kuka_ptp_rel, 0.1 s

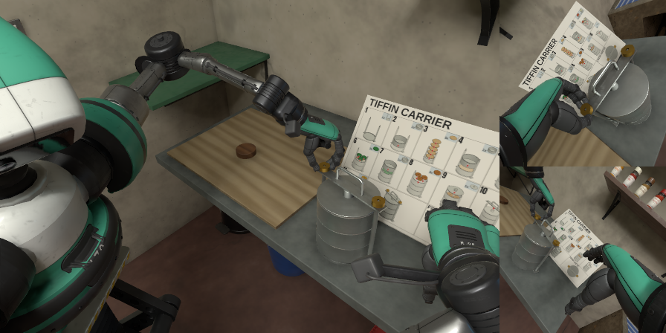R joints 84 7 -36 48 88 -75 -50, 651 38 278, 8 38 -92, 20 90 39, 96, tips 15 -12 123, 21 106 124, 4 106 125, -13 107 122, -28 104 102. L joints -18 106 28 120 68 -64 65, 502 346 205, 3 2 -100, -95 -30 -3, 19, tips 16 -30 124, 24 -65 125, 6 -62 125, -10 -41 57, -22 -41 51. Torso joints 235. Base. Camera 483 -313 706, -19 78 -60, 98 16 -10

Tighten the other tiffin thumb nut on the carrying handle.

R: PTP_REL {A1 0.01, A2 -0.01, A3 0.01, A4 -0.06, A5 0.01, A6 -0.01, A7 -0.04}
L: PTP_REL {A1 0.59, A2 -1.87, A3 -0.12, A4 -2.23, A5 6.49, A6 2.87, A7 -14.24}
L: GRIP(3.1)
